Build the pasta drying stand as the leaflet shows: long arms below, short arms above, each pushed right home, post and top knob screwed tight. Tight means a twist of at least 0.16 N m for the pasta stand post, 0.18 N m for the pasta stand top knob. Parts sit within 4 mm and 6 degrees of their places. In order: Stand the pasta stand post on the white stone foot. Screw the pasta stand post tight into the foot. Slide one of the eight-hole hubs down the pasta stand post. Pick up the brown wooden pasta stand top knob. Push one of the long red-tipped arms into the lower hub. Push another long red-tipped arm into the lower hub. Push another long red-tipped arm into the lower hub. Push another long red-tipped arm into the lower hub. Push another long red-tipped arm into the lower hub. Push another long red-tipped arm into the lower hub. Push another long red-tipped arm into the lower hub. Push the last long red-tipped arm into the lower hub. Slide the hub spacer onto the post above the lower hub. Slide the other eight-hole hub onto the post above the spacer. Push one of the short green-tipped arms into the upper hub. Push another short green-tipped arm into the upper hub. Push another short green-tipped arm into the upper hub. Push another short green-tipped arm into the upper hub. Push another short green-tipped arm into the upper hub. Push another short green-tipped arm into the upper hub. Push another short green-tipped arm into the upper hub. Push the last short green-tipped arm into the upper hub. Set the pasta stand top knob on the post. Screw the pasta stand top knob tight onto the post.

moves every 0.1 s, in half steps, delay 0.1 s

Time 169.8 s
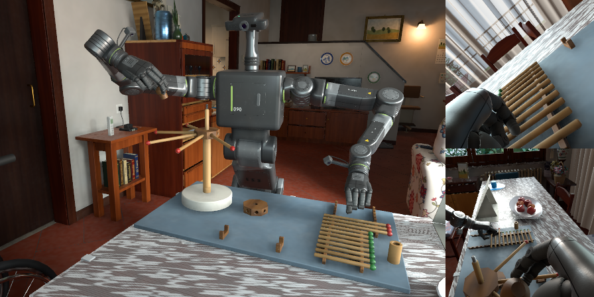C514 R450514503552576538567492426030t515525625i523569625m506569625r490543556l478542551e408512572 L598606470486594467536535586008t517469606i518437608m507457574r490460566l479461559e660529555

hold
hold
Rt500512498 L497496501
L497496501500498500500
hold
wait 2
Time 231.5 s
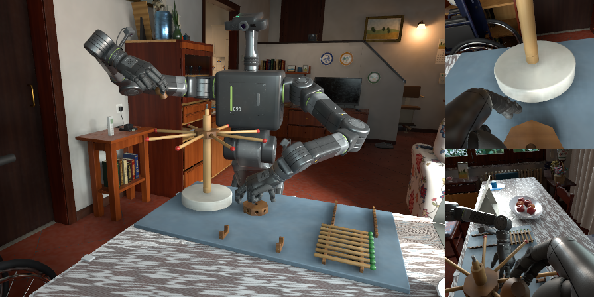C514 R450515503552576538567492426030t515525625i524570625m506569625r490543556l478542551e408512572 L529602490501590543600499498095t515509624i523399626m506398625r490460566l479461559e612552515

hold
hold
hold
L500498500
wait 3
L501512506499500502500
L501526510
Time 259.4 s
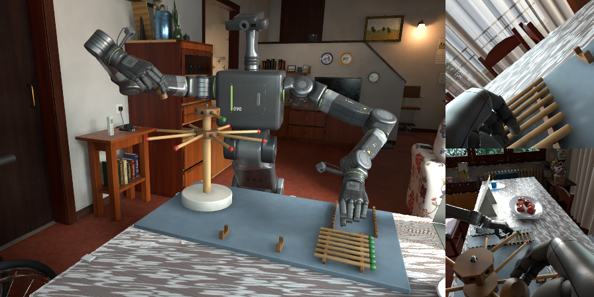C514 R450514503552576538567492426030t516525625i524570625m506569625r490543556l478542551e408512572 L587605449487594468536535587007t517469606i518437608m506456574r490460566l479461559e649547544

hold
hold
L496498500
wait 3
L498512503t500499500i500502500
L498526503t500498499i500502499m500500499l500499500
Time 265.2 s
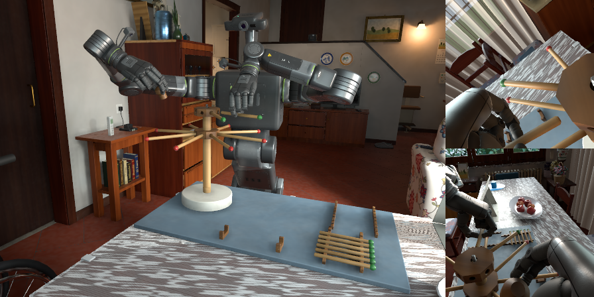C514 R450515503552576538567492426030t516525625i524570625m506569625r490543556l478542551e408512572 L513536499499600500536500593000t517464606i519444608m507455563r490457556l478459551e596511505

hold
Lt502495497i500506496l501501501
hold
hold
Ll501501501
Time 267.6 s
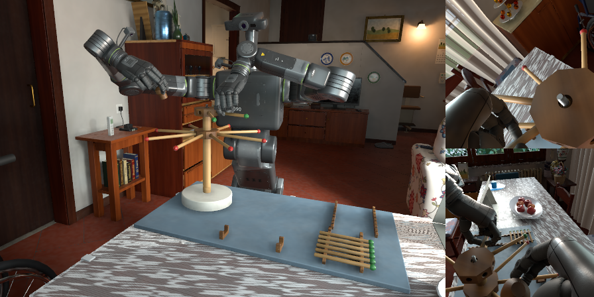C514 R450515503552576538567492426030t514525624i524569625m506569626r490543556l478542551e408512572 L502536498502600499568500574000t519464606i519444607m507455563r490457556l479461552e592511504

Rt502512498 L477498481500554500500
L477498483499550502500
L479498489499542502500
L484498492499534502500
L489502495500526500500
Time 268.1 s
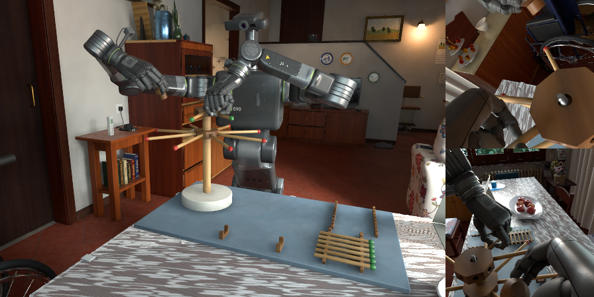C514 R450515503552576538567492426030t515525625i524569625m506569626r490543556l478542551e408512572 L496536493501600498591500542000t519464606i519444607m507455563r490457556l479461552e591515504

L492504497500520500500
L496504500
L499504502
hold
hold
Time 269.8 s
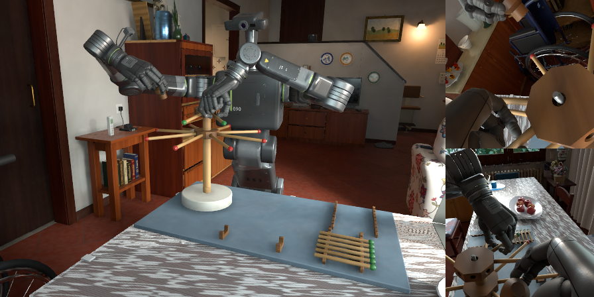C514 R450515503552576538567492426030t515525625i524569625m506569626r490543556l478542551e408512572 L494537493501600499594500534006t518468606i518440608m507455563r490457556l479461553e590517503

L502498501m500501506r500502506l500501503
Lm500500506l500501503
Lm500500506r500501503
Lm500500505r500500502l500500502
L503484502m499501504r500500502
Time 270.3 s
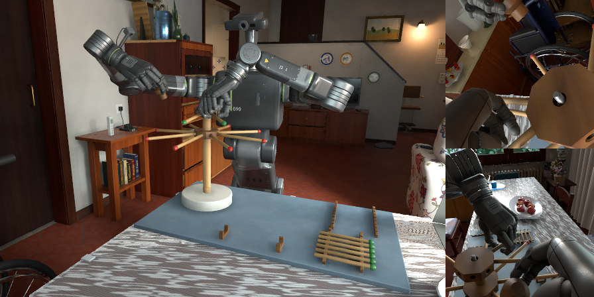C514 R450515503552576538567492426030t515525625i524569625m506569626r490543556l478542551e408512572 L494537493501600499594500534008t518469606i518437608m507456572r490459562l479462557e590517503

L503462502m499500502l501500502
L523448491498500506500m500500502r500500502
L558454473497500512500m500500501r500500502l500500501
L595480451496498521500r500500502l500499501e600524514
L619514440497496524500e628548527
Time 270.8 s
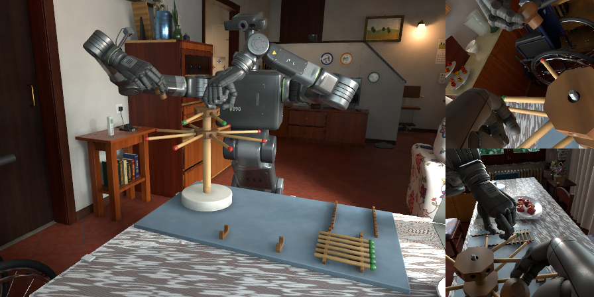C514 R450515503552576538567492426030t515525625i524569625m506569626r490543556l478542551e408512572 L506529486491600496593510535008t518469606i518437608m506457574r490459565l479461559e600516505

L623546436497492524500e635564541
L618564438498490522500l500500501
L610576439497486519500
L604582441496482517500
L603592442498478515500
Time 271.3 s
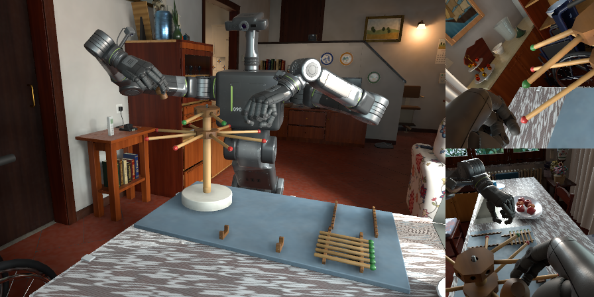C514 R450514503552576538567492426030t515525625i524569625m506569626r490543556l478542551e408512572 L533546471475596492586526544008t518469606i518437608m506457574r490459566l479461560e629531517

L602594444497474512500
L598596446498470511500
L596598450497468508500e553512555
L592600452497466505500
L592600452496462502500
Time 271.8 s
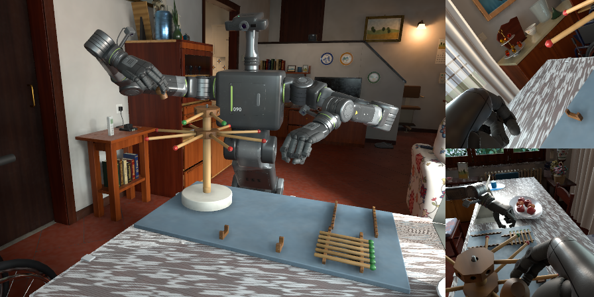C514 R450514503552576538567492426030t515525625i524569625m506569626r490543556l478542551e408512572 L556571457471594482569533564008t518469606i518437608m506457574r490459566l479461560e644537532

L591602454496460500500
L590602455497458498500
L589604457495456497500
L588602459494454494500
L574594466494460494500
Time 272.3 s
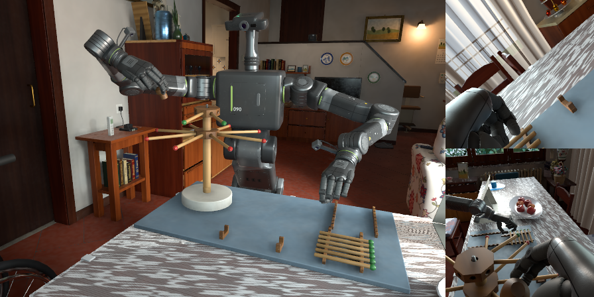C514 R450515503552576538567492426030t515525625i524569625m506569626r490543556l478542551e408512572 L576594447480594472546534582008t518469606i518437608m506457574r490459566l479461560e648543539

Rt502512497 L554580475494472494500
L530552486495484497500
L513524494
L503504499
hold
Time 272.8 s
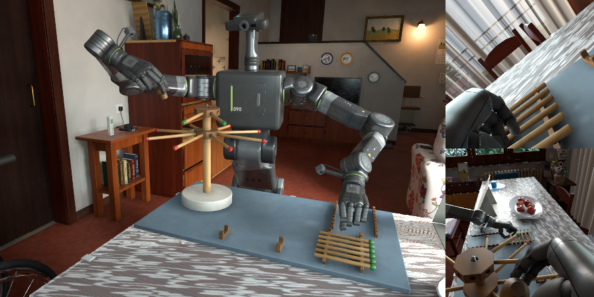C514 R450514503552576538567492426030t516525625i524570625m506569626r490543556l478542551e408512572 L584605443486593467536536586008t518469606i518437608m506457574r490459566l479461560e646551541

hold
hold
hold
L498496503
L496496502
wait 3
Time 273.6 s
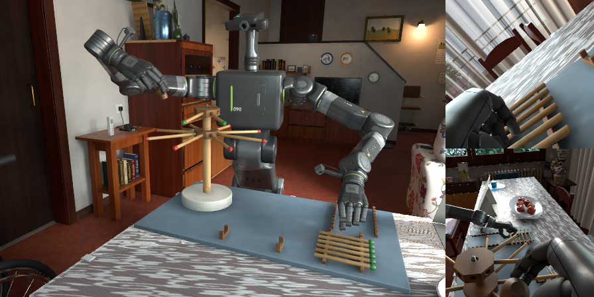C514 R450515503552576538567492426030t516525625i524570625m506569626r490543556l478542551e408512572 L584605443487593467536536586008t518469606i518437608m506457574r490459566l479461560e646551541

L499512502t500498500i500502500
L496528502503500499500t500498499i500502499l500500499
L498536503t500499500i500502500l501500500
L499528502t500499499i500501499
L501516503t500497499i501503499m500500498r500500498l500499498
Lt499500500i500501500m500499500r500501500l499500500
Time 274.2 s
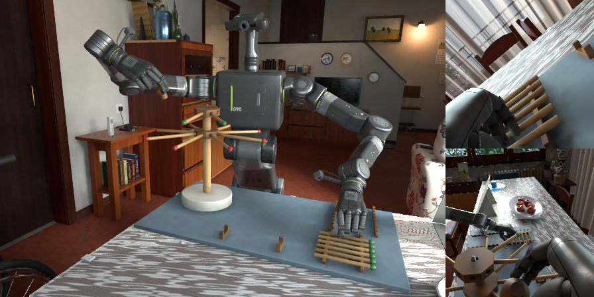C514 R450515503552576538567492426030t516525625i524570625m506569626r490543556l478542551e408512572 L584612443487594468536534587005t518467606i518439607m506457574r490459566l479461560e644554541

Lt500499500i500502500m500500499r500500499l500500499
Lt500501501i499499501m500500502r500500501l500500501
Lt500501501i499498502m500500501
hold
Lt500496500i500504501
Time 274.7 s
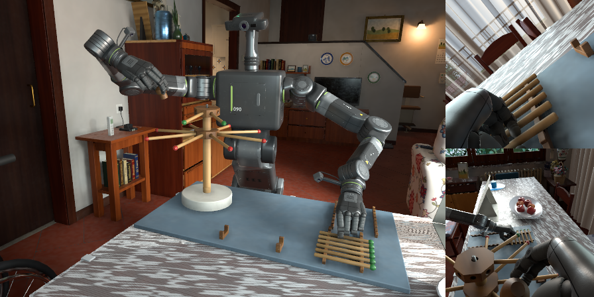C514 R450514503552576538567492426030t516525625i524570625m506569626r490543556l478542551e408512572 L583612444487594468536534587004t518467606i518440607m506457574r490460566l478461559e644554541

Rt500512497 Lt500495500
L500500500i501505500
Lt500502499i500501499
Lt500499498i500503498m500500499r500500499l501500499
Lt501496497i501504497m500500497r500500497l501500497
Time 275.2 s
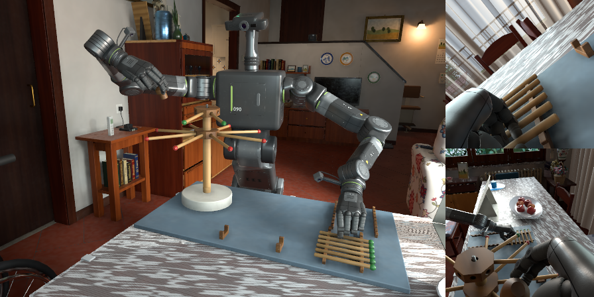C514 R450515503552576538567492426030t515525625i524570625m506569626r490543556l478542551e408512572 L583612443487594468536535587001t517465606i518442608m506457574r490460566l478461559e644554541

Li501505498
Lt501495498m500500497r500500497
Lm500500497r500500497l500500498
Li501505498m500500497l500500498
L499490502m500500497r500500497l501499498
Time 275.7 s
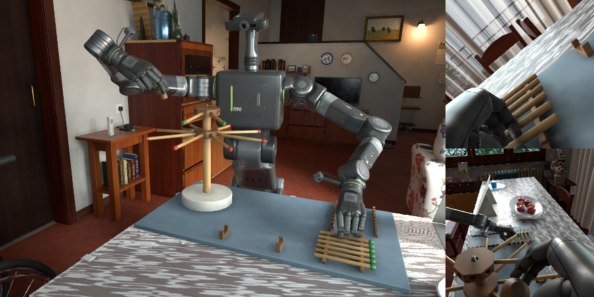C514 R450515503552576538567492426030t515525625i524570625m506569626r490543556l478542551e408512572 L583612443487594468536535587000t518464605i519444607m506456569r490460561l479460555e644554541

L499470502t501495498m500500497r500500497l501499498
L496442502
L490412508502502501500t500494498m500500497r499499498l500500498
L478394517504506500500
L461380527509508501500
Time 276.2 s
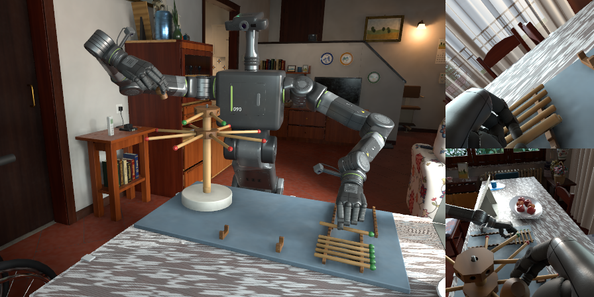C514 R450514503552576538567492426030t515525625i524570625m506569626r490543556l478542551e408512572 L582600444486594469536534587000t518464606i519444607m506456565r490459558l479460553e647547540

L448378538512510500500i501506497m500499498r500499499l500499499
L441382545514510500500
L435384551515510498500
L431390553515508498500m500499500r500499499e480472464
L426392557515508498500
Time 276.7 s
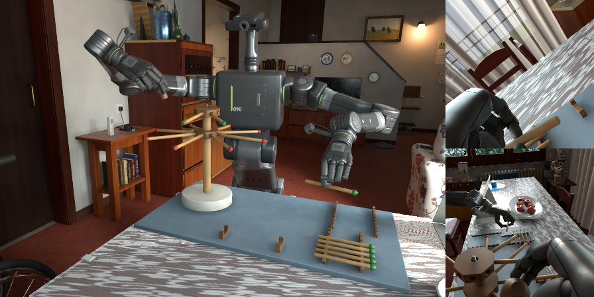C514 R450514503552576538567492426030t515525625i524570625m506569626r490543556l478542551e408512572 L569572454485597480543525587000t517463606i519444608m506455563r490458557l478459551e646539535

L421398561514506497500
L418404566515504495500
L416412570513500494500
L413416573512498493500
L408424577512496493500
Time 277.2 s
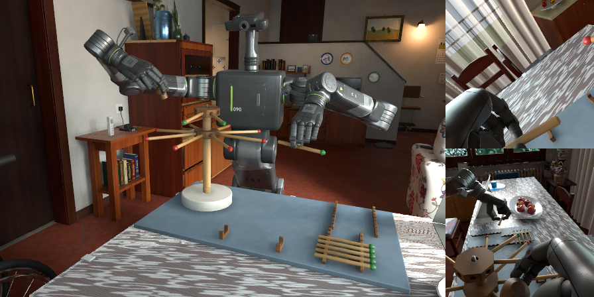C514 R450515503552576538567492426030t515525625i524570625m506569626r490543556l478542551e408512572 L550550470488599492546513588000t517463606i519444608m506455563r490458556l478459551e633534521

L405430579511494490500
L402440583511492490500e387452435
L400450583508490491500e379442444
L397464584508488491500e385420458
L407484576505488492500e406410473
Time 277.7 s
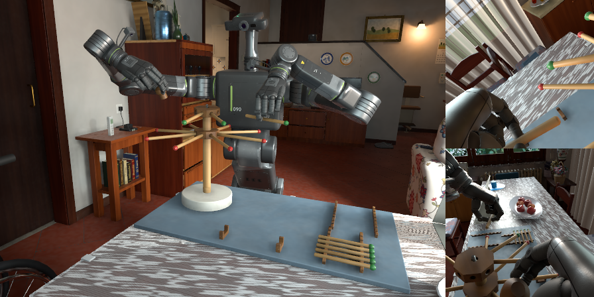C514 R450515503552576538567492426030t515525625i524570625m506569626r490543556l478542551e408512572 L523535491496600500540502592000t517463606i519444608m506455563r490458556l478459551e606522506

L429504556503492495500e432428488
L457516534501496498500e463462495
L483512515
Lt502495497r500499499
hold
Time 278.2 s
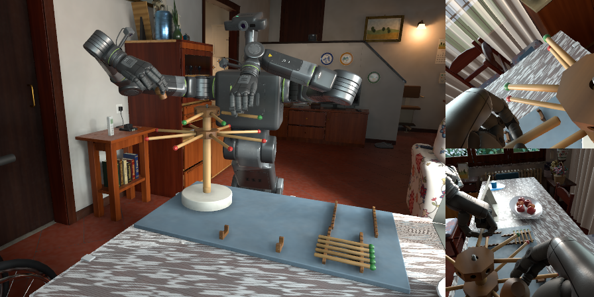C514 R450515503552576538567492426030t515525625i524570625m506569626r490543556l478542551e408512572 L513536499499600501536500593000t517463606i519444608m506455563r490458556l478459551e597511505

hold
hold
hold
hold
L504498500
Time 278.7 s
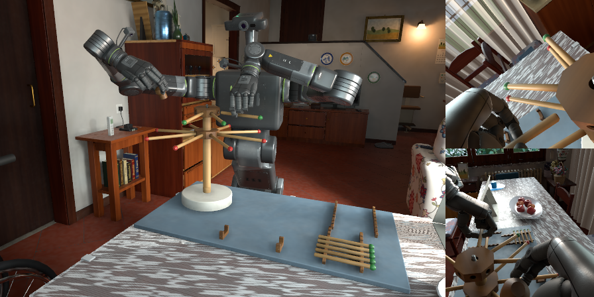C514 R450515503552576538567492426030t515525625i524570625m506569626r490543556l478542551e408512572 L513536499498600501536500593000t518464605i519444608m506455563r490457556l478459551e597511505

hold
hold
hold
Ll501501501
hold
hold
Ll501501501
hold
Ll501501501
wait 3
L501498506500498500500
L497498508499496497500e493482500
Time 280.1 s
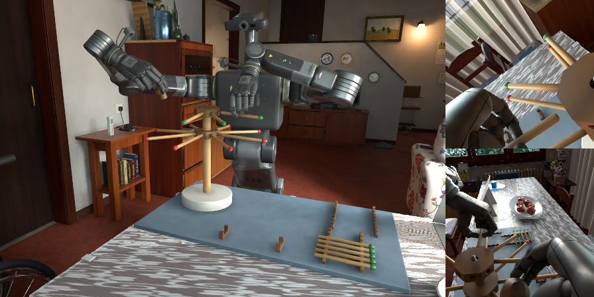C514 R450515503552576538567492426030t515525625i524570625m506569626r490543556l478542551e408512572 L513536499498600501536500593000t518464605i519444608m506455563r490457556l479461553e597512505

L490496512e487470501
L480496513e478474500
L474496514e472486499
L470498514e466494497
L473496513e471494498
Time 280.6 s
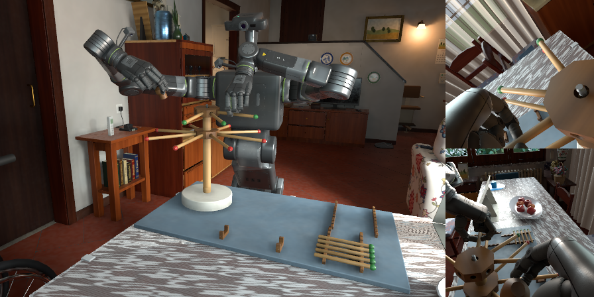C514 R450514503552576538567492426030t515525625i524570625m506569626r490543556l478542551e408512572 L508536502500600501535499594000t518464605i519444608m506455563r490457556l479461553e591507504

L476498511499502502500e477494499
L486496500499512502500
L492498490499524502500
L491498480500540500500
L486498474500550500500
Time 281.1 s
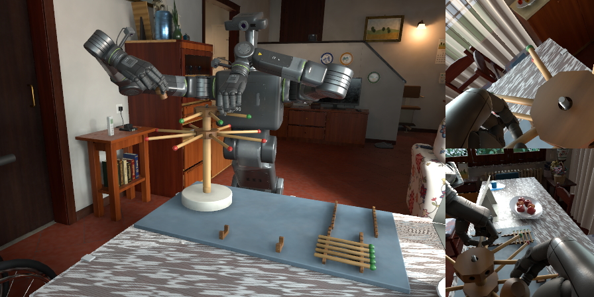C514 R450515503552576538567492426030t515525625i524570625m506569626r490543556l478542551e408512572 L503536501499600500548500588000t518464605i519444607m506455563r490457556l479461553e591507504

L481498474500556500500e514536497
L477498476499556502500
L477498481499554502500
L477498483499550502500
L480498490500544500500
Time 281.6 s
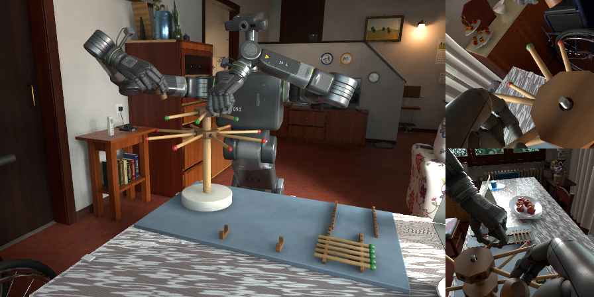C514 R450515503552576538567492426030t515525625i524570625m506569626r490543556l478542551e408512572 L498536495500600501581500558000t518464605i519444607m506455563r490457556l479461553e592514504

L484498492500536500500
L487500494499526502500
L490502496499518502500
L496502500499510502500
L501502503500504500500
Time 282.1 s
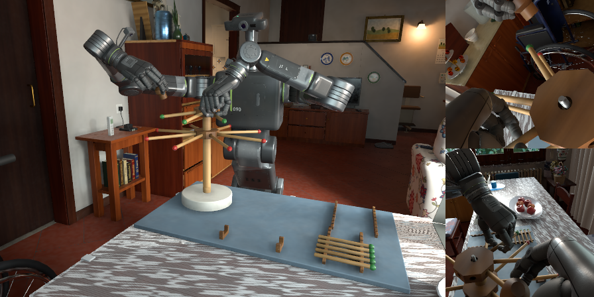C514 R450515503552576538567492426030t515525625i524570625m506569626r490543556l478542551e408512572 L494536493500600500592500539000t518464605i519444607m506455563r490457556l479461553e590517503

hold
hold
hold
Lt500497499i500503499l500500501
Lt501500500i500501500l500500501
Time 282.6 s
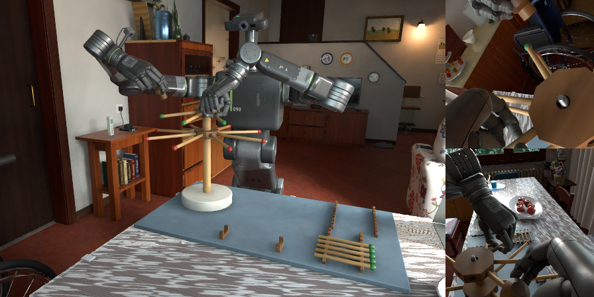C514 R450515503552576538567492426030t515525625i524570625m506569626r490543556l478542551e408512572 L494537493500600501592500539000t518464605i519444608m506455563r490457556l479461553e590517503

Lt500501500i500499500l501500500
Lt500502500i500498500l500500499
Lt500502501i500498499
Lt500503500i500497499
Lt500503501i500497500l501500500
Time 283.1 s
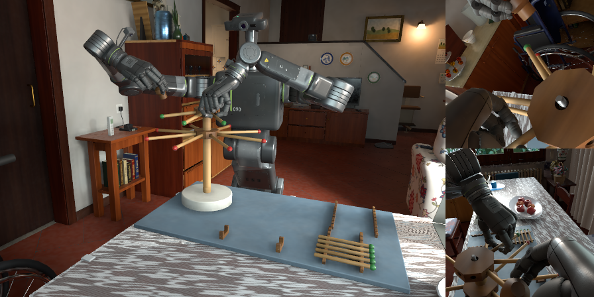C514 R450515503552576538567492426030t515525625i524570625m506569626r490543556l478542551e408512572 L494537493500600501592500539004t518467606i519441607m506455563r490457555l479461552e590517503

Lt500502499i499496500m500501504r500502503l500500503
Lt500501500m500502507r500502506
Li499498500m500502507r500501504l501501503
Lm500500506r500501506l501500504
Lm500500505
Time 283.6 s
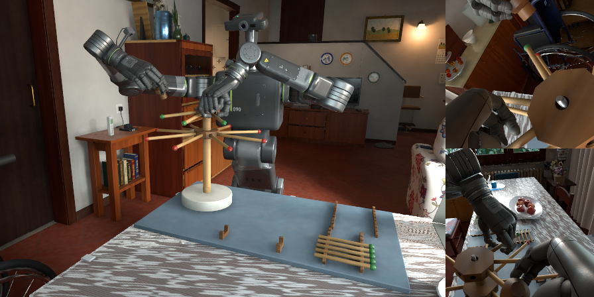C514 R450515503552576538567492426030t515525625i524570625m506569626r490543556l478542551e408512572 L494537493500600501592500539007t518469606i518437607m506457571r490459561l479461556e590517503

L503484502m500500502r500501505l500500503
L504462500m500500502r500500502
L522448488501502503500r500500502l500500501
L556450464499504509500
L590472441500504514500
